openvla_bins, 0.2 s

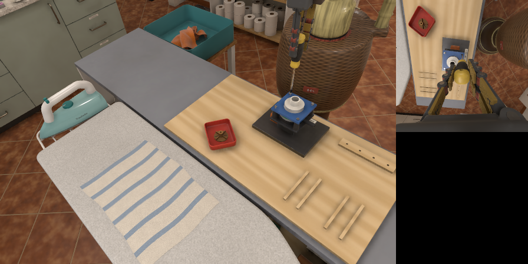R 271 -236 771, 13 65 75, 58 -66 48, 31. Camera 747, -12 -65 -75

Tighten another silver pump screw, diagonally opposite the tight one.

128 129 129 120 86 80 42
